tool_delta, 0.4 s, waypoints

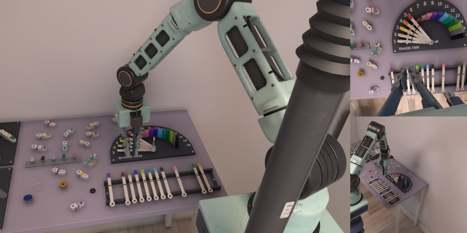R -77 742 832, 0 100 0, 91 0 42, 13. Base. Camera 1626, 5 58 81, 100 -9 0

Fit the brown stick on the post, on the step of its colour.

R447460540500500521500 B500500500
